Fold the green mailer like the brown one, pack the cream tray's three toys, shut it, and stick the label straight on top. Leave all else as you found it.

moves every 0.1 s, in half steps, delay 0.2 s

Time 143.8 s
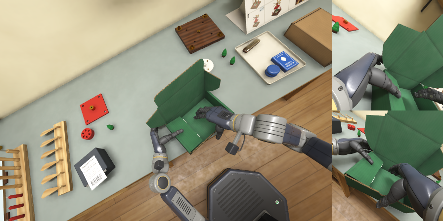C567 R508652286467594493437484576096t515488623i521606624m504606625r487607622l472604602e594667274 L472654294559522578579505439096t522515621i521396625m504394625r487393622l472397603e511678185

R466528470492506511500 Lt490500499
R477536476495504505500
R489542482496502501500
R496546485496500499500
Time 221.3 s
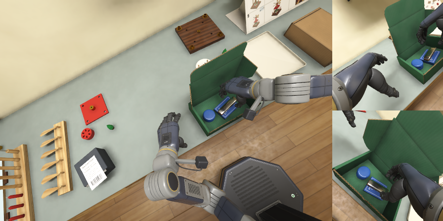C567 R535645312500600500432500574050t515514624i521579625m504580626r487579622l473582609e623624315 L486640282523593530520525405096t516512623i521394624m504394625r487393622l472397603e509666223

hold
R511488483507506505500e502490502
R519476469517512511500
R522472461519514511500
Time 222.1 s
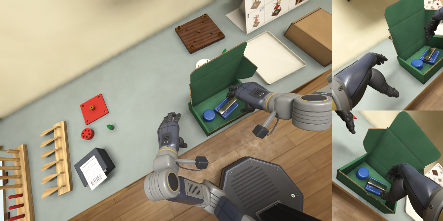C567 R540638304490598517443480580050t515514624i521579625m504580626r487579622l473582609e621621315 L486640282523593530520525405096t516512623i521394624m504394625r487393622l472397603e509666223

hold
R502500498500500500500
R502500498
hold
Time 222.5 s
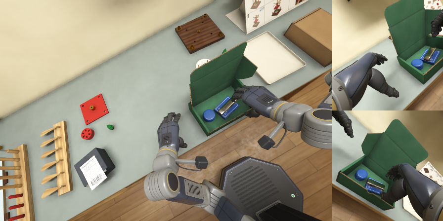C567 R541636301488597522447475581050t515514624i521579625m504580626r487579622l473582609e619620315 L486640282523593530520525405096t516512623i521394624m504394625r487393622l472397603e509666223

B494506500
B484517501
B474526501
B472528501
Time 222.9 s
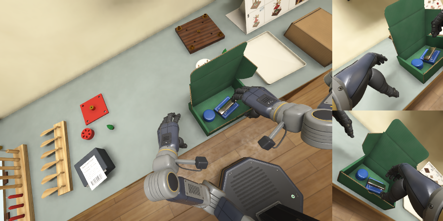C567 R540637299488597521447476581050t515514624i521579625m504580626r487579622l473582609e617620311 L485640279522593529520525405096t516512623i521394624m504394625r487393622l472397603e508666219

B477523501
B489511501
hold
hold
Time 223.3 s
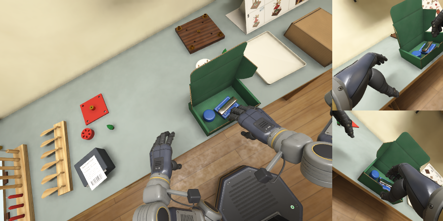C567 R535635282488597522446475580050t515514624i521579625m504580626r487579622l473582609e613620298 L479640262523592531521526406096t516512623i521394624m504394625r487393622l472397603e504666206

hold
hold
hold
hold
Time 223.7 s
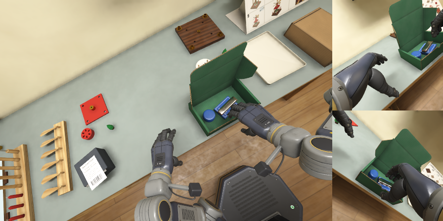C567 R536636285488597521446476581050t515514624i521579625m504580626r487579622l473582609e613620299 L480640266522593529520525405096t516512623i521394624m504394625r487393622l472397603e504666207

hold
hold
hold
hold
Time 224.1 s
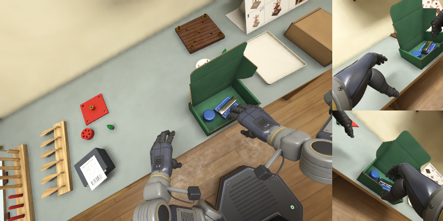C567 R536636285488597522446475581050t515514624i521579625m504580626r487579622l473582609e613620298 L480640265522593530521525405096t516512623i521394624m504394625r487393622l472397603e504666206

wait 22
Re491530491
Re479566477
R500498498e473580465
Re472578459
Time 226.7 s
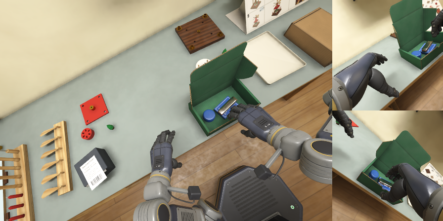C567 R536636285488597522446475581050t515514624i521579625m504580626r487579622l473582609e611627296 L480640265522593530521525405096t516512623i521394624m504394625r487393622l472397603e504666207

Re473572455
Re473568451
Re474562449
Re474554447
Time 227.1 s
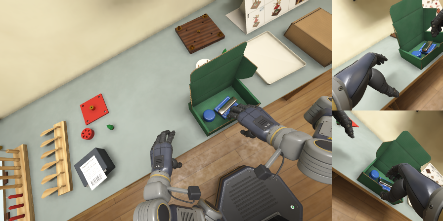C567 R535636285488597521446476581050t515514624i521579625m504580626r487579622l473582609e605643286 L480640265522593530521525405096t516512623i521394624m504394625r487393622l472397603e504666206

Re473550443
Re476542446
R502500498
Re497508491
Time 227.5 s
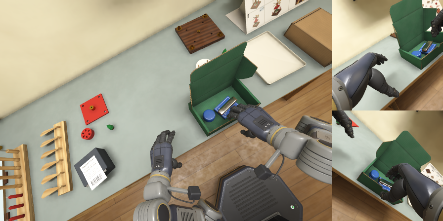C567 R535636284488597521446476581050t515514624i521579625m504580626r487579622l473582609e598654274 L480640265522593530521525405096t516512623i521394624m504394625r487393622l472397603e504666206

hold
hold
hold
hold
